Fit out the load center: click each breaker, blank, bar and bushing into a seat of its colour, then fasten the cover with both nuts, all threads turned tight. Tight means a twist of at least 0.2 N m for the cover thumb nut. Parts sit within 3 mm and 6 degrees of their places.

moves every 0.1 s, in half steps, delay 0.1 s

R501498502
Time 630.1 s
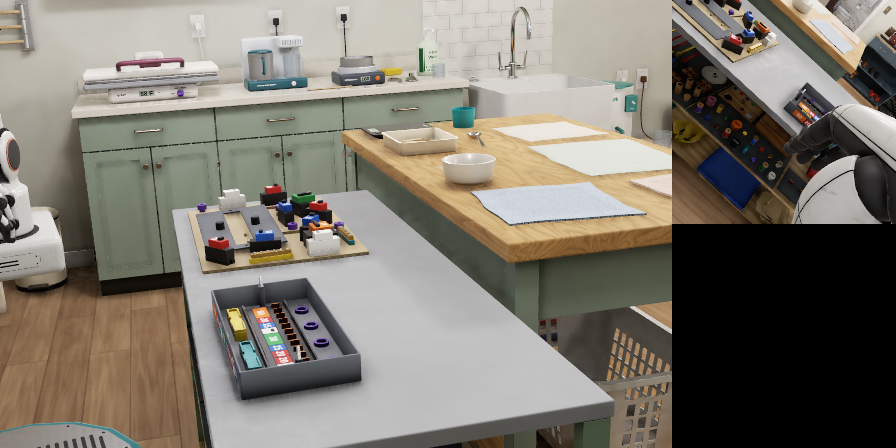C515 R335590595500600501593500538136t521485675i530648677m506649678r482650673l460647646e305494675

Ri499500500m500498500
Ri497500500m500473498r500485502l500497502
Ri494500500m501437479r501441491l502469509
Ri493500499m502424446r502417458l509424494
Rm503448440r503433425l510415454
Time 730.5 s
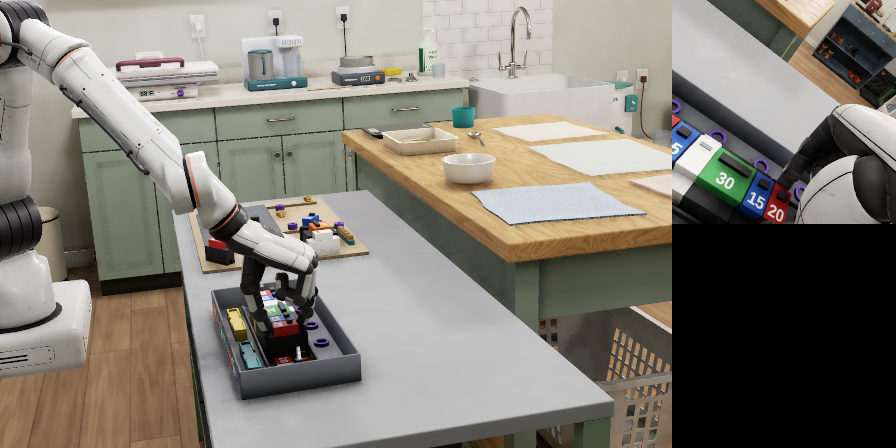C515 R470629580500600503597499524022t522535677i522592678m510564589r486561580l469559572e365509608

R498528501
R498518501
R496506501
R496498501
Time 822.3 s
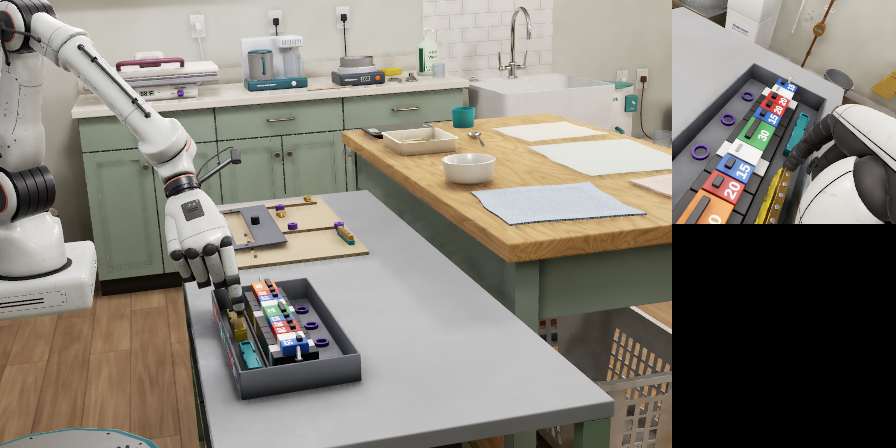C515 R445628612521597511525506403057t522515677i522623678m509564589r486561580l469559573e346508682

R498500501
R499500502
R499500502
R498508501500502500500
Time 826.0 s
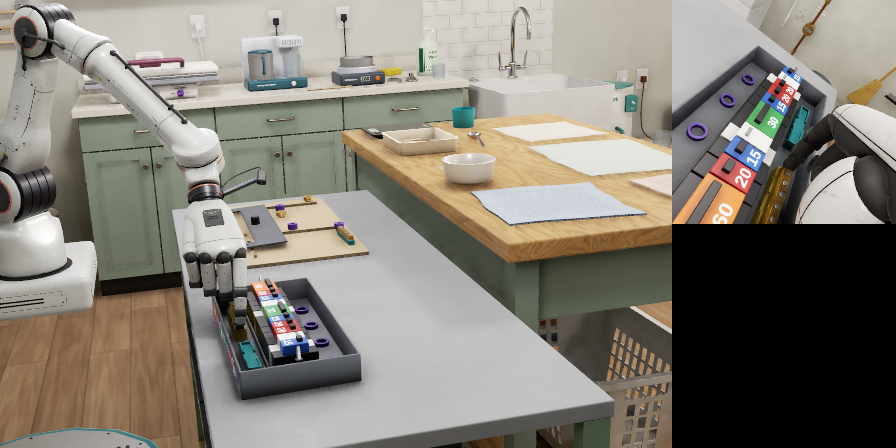C515 R446634612503600501524501403057t522515677i522624678m509563593r486560583l470558575e355511680

Rt499511499i500487500m500500499r499500499l500500499
Rt500512499i501486500m500500498r499500498
Rt500513499i501485500m500501498
R498498501t500514499i501483500m500501498r500501498l500501499
R499500502t500511500i500487500
Rt500504500i500496500m500499500r500500499l501500500
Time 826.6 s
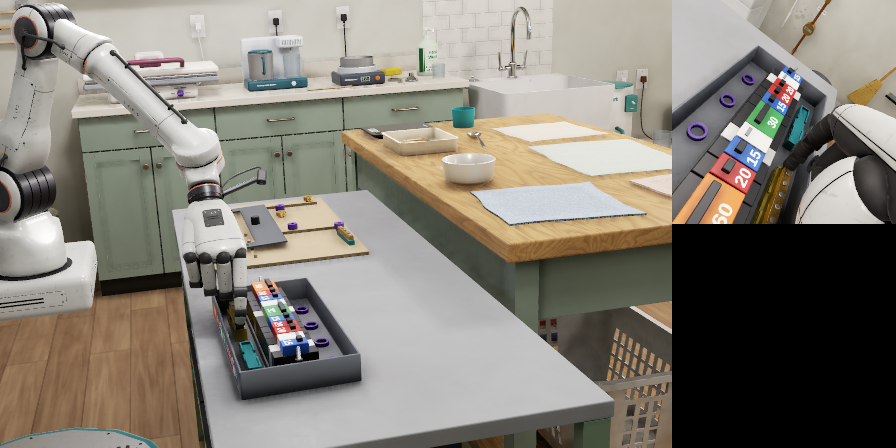C515 R446634612503600501524501403057t522515677i522623678m509564592r486560582l469559574e355511680

Rt500499500i500501500m500499501r500499501l500499501
Rt500499500i500502500
Rt500498500i500502500
Rt500498500i500502500
R498500499t500493500i500505500m500500502r500500502l501500501
Rt500492500i500506500m500499507r500499503l501500503
Ri500503500m500500509l500501504
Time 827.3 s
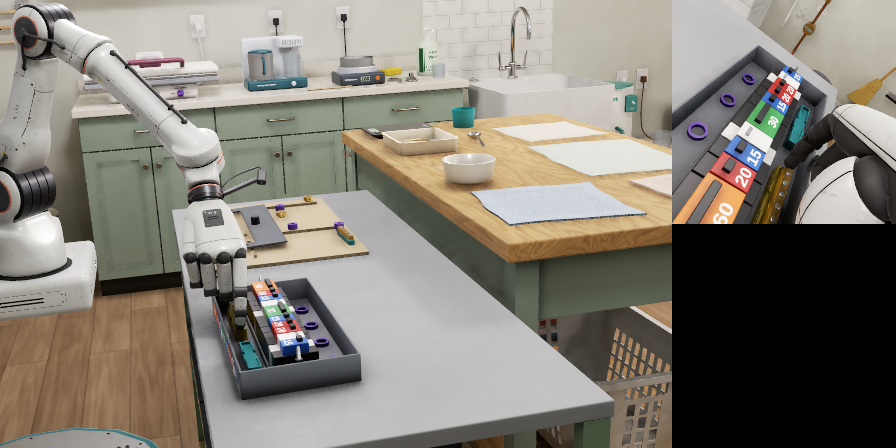C515 R446634612503600502524501403066t522509677i521629678m509562594r486559584l469558576e355511680

Ri500499500m500500508r500500503l501498506
Ri500497500m500500505r500500503
Rm500500503r500500503l501498504
Rr500500503
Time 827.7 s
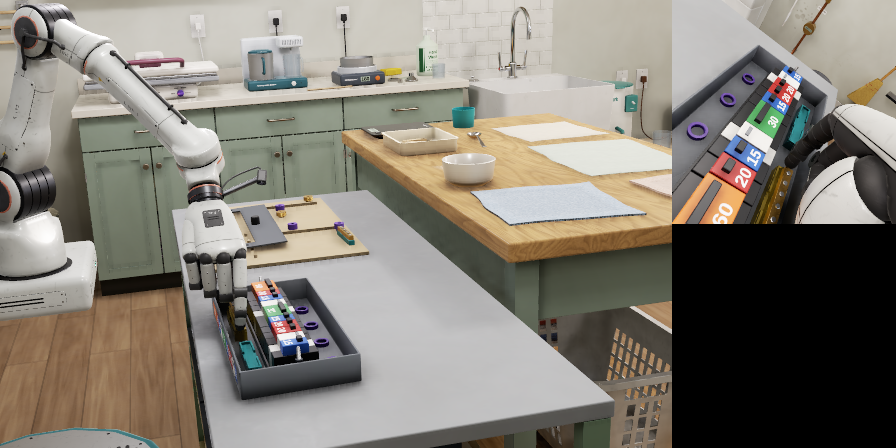C515 R446634612503600502524501403069t522505677i521629678m509562604r486558588l469556582e355511680

Rm500500501r500500503l501500502
Rr500500503
R499494502t500497500i500502500
R499474502r500499502
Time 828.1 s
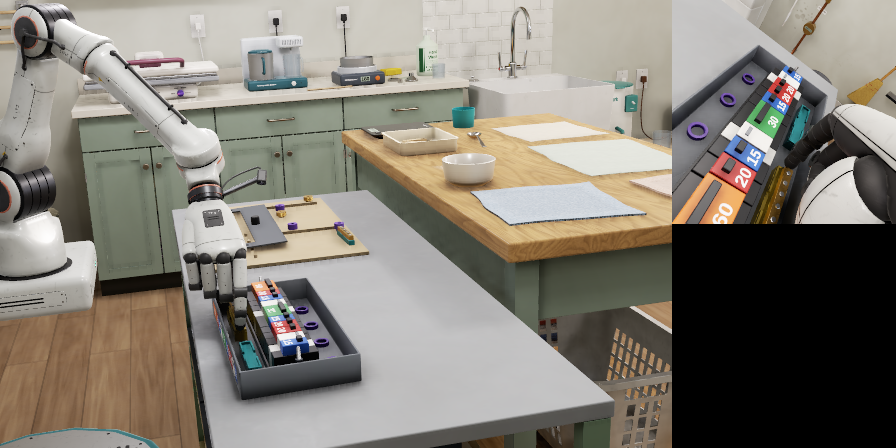C515 R446634612503600502524501403069t522505677i521629678m509562605r486558592l470556584e355511680

R501450504
R507430521
R516426542r500500501
R531446577
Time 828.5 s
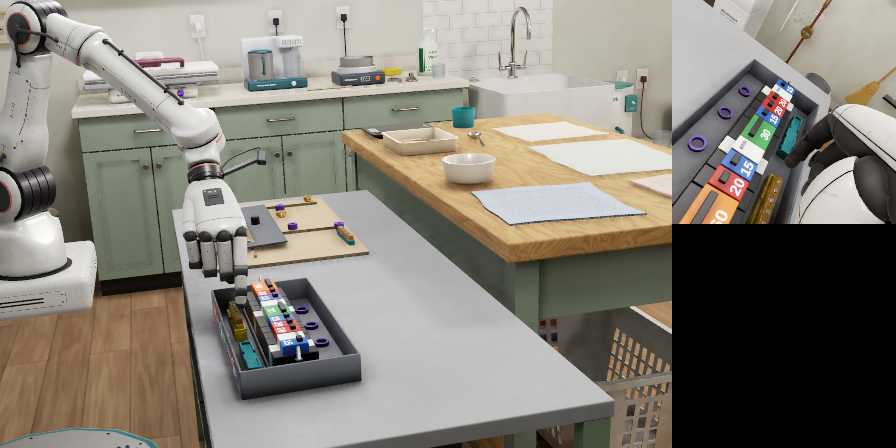C515 R447623615503600502524501403073t521502677i521631678m509562605r486557593l470556585e351510683

R542478605
R549496619499498502500
R549500619
R550502621
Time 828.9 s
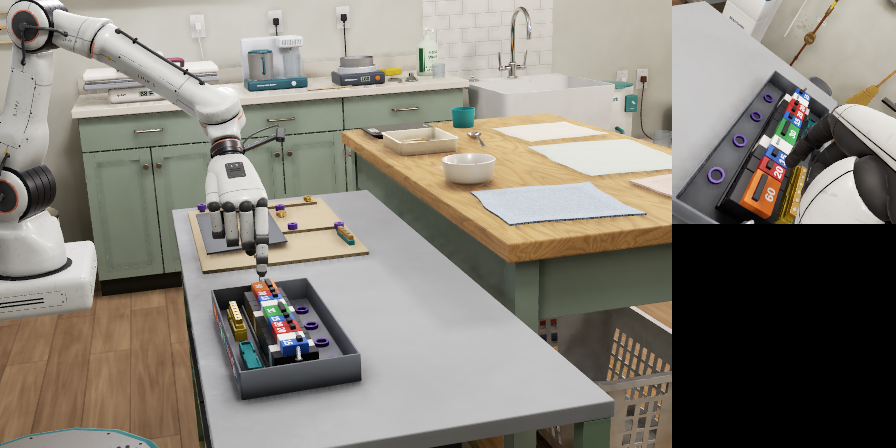C515 R456618637503600500524500403073t521502677i521631678m509562605r486557594l470556585e350509688

R549504617501498502500
R549508619
R547510616
R548512621504498501500
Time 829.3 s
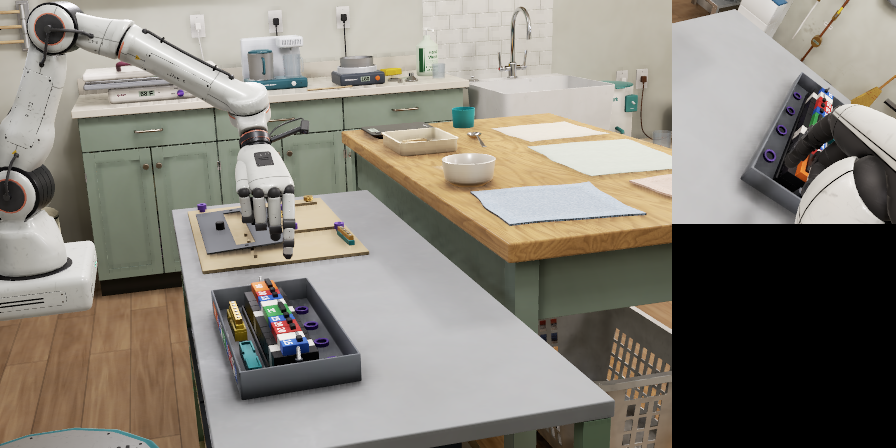C515 R466619662502600500524499403073t521502677i521631678m509562605r486557594l470556585e357511694

R549512619502496501500
R547514616502496501500
R547514618
R547512616502498501500
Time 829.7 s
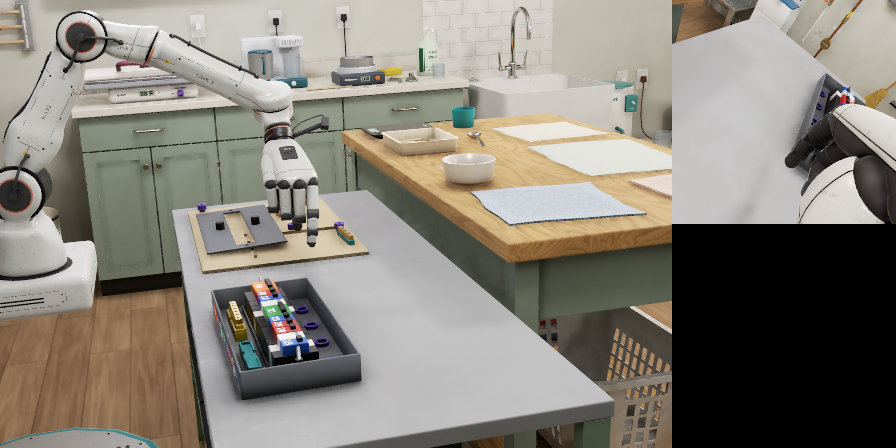C515 R476621688501600500526499403073t521502677i521631678m509562605r486557594l470556585e368516702

R549512619502498501500
R547512618502498501500
R544512612
R543510609502498501500
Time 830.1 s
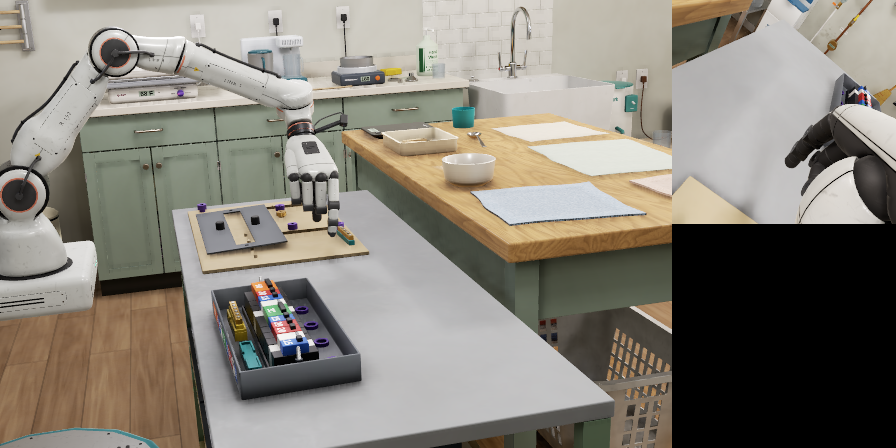C515 R487624713500600499527499404073t521502677i521631678m509562605r486557594l470556585e379525712

R541512600
R534512582502498499500
R527512568
R520516549502498499500
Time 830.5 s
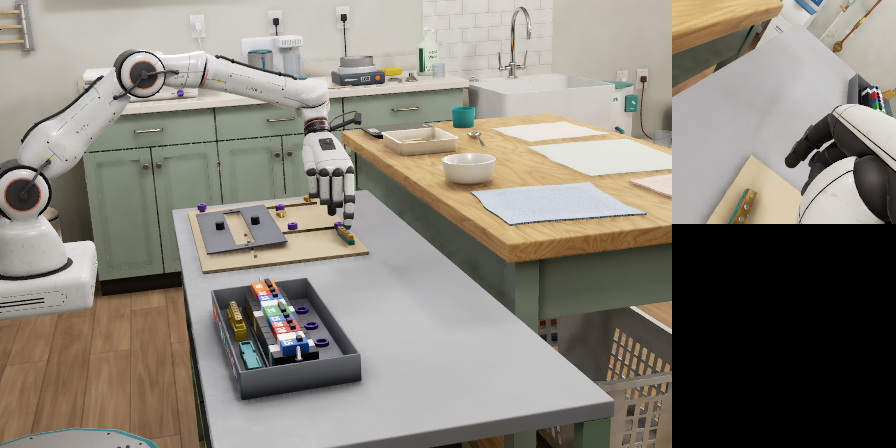C515 R495626734499600499527499404073t521502677i521631678m509562605r486557594l470556585e389538723

R514520531
R507512512
hold
hold
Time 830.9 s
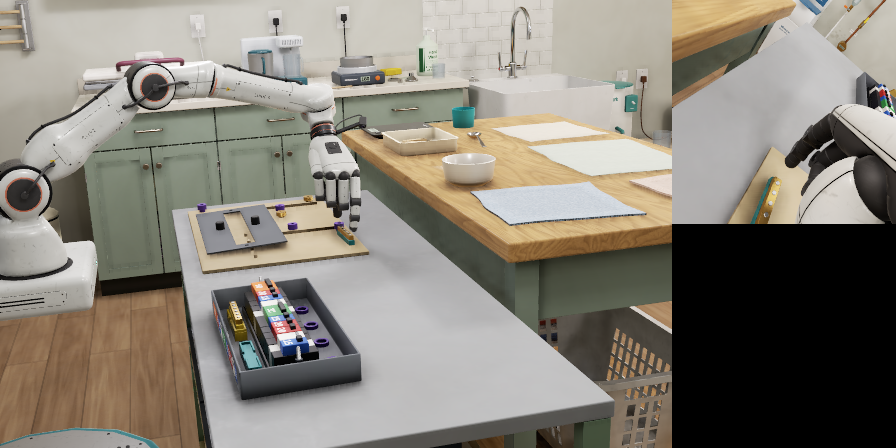C515 R498630740499600499528500404073t522502677i521631678m509562605r486557594l470556585e393545727

hold
R499500498
hold
R499504498
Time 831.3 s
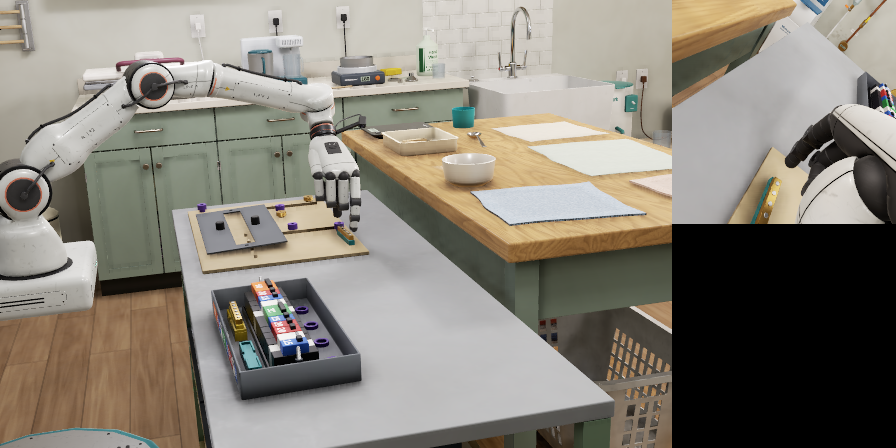C515 R498630740500600500528500404073t521502677i521631678m509562605r486557594l470556585e392545727

R497512497
R497520497i500499500
R497522497t500505500i500494500m500500499r500500499l500500499
R499520498t500502500i500497500m500500501r499500500l500499500
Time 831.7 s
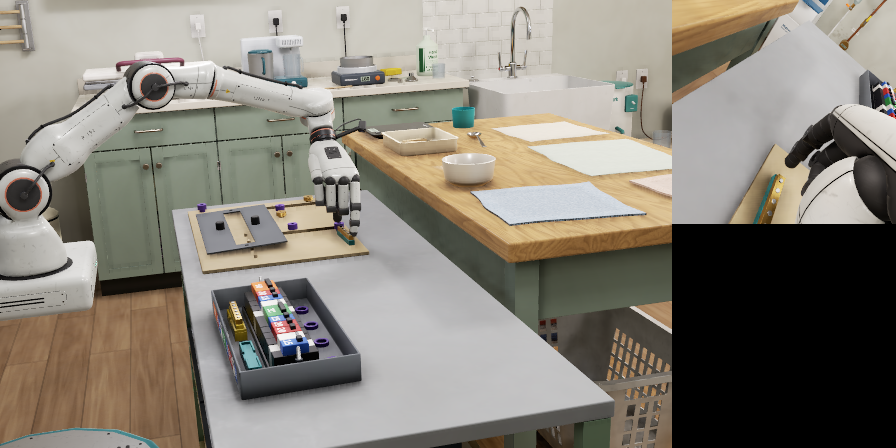C515 R497633740500600500528500404073t522502677i521630678m509562605r486557594l470556585e393545727

R498518499t500503500i500496500m499500500r500500499
R499520498t500502500i500501500m500500501r500500501
Rt501506500i500494500l501500500
hold
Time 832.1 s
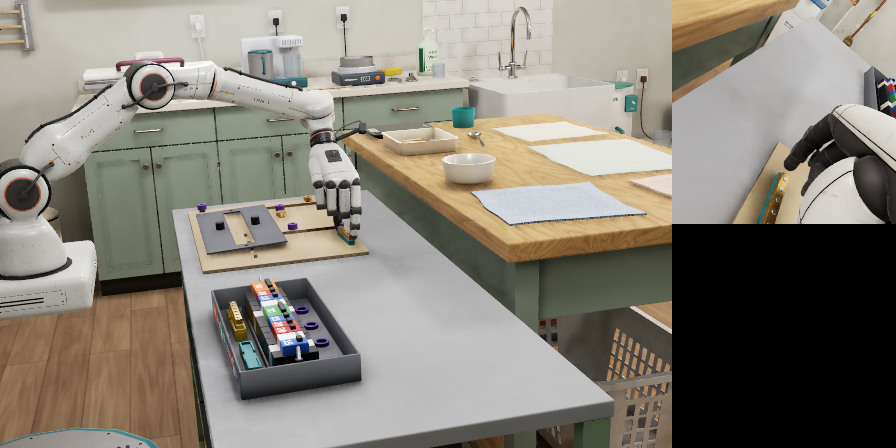C515 R498635740500600502528502404070t520503676i521626678m509562605r486557594l470555585e393545727

R494516498t502507500i500495500
Rt502508501i500495500
Ri500499500
Rt501508501
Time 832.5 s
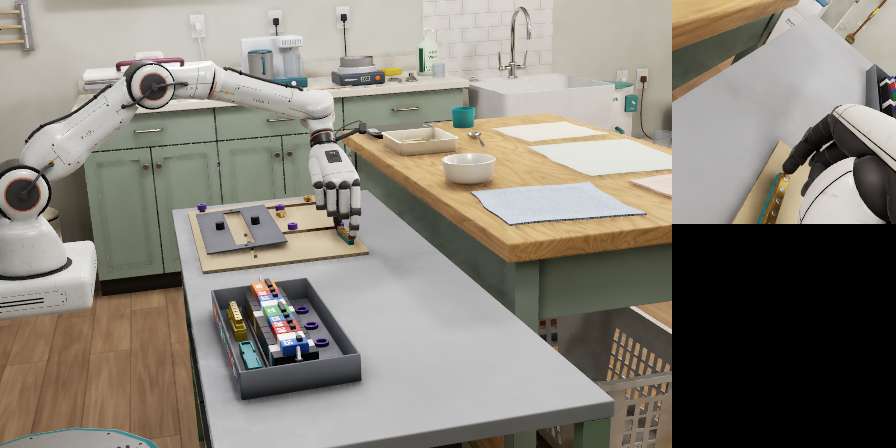C515 R498635740500600503528503404064t520505676i521619678m509562606r486557594l470555585e393545726

hold
Ri500501500
Rt502504500
Ri500496500r500500499
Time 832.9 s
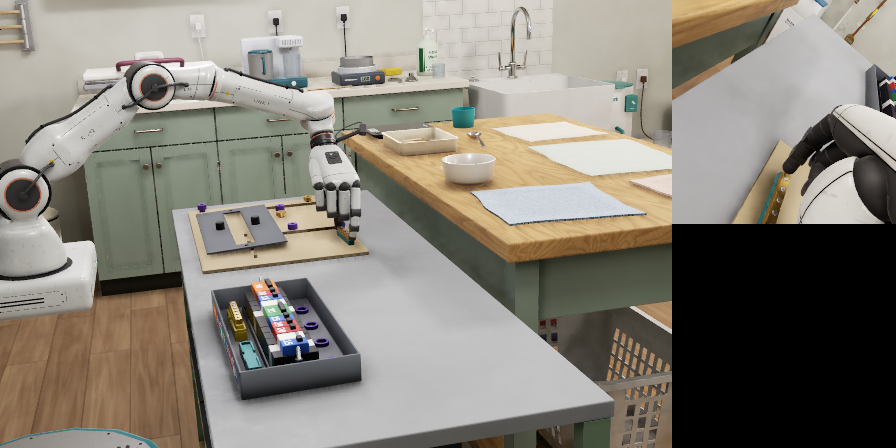C515 R498636740500600502528502404058t520512677i521621678m509562606r486557594l470555585e393545726

Rt501509500i501491500m500500497r500500497l500501498
Rt500509500i501489500m500499495r500500496l501500496
Rt500510500i501488500r500500496l501500496
Rt500511500m500500495r500500496l501501496
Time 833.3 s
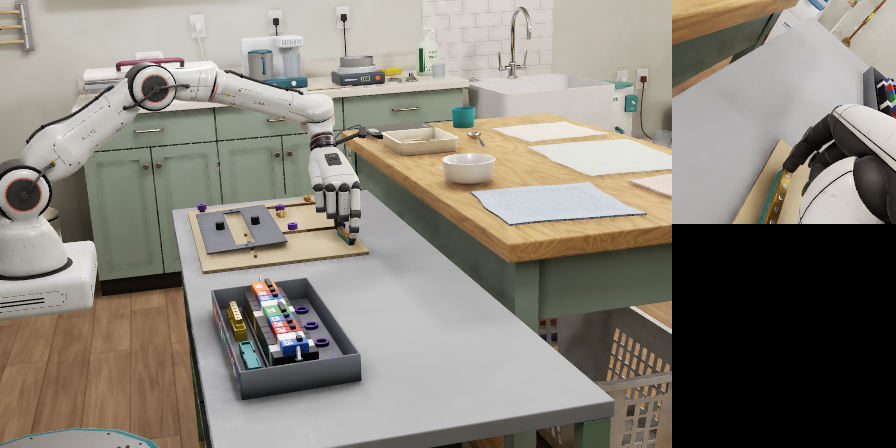C515 R497637740500600500528500404057t521512676i522621678m509561602r486557591l470555582e393546727

Rt500513500i501487500m500500495r500500496l500501496
R498500499500500500500t500514500i501486500m500500496r500501496
Rt500515499i501485499m500500496r500501496l500501497
R499488498
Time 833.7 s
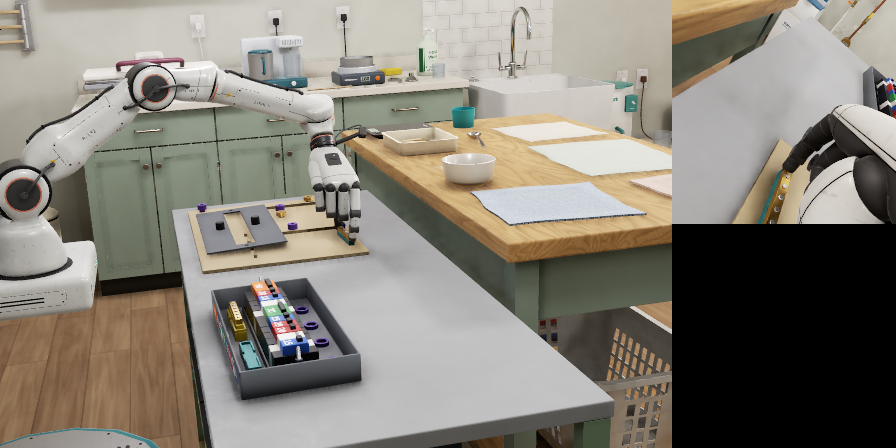C515 R497636740500600501528501404057t521513677i522621678m509561596r486557586l470557577e393546727

R498464493t500516499i501483499m500501496r499501497l500501497
R492442475
R485434448501500498500t500517499m500501497r500501497l500501498
R479448418
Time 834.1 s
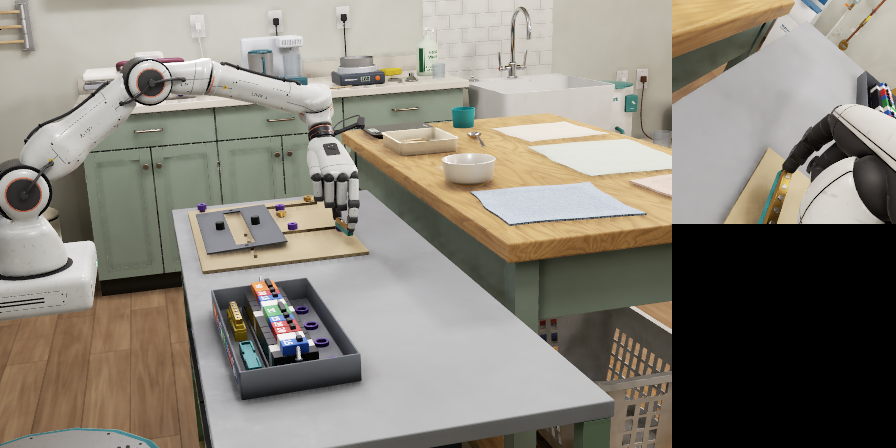C515 R496628736500600500528500404057t521512677i522620678m509562592r486558582l469558574e391543726

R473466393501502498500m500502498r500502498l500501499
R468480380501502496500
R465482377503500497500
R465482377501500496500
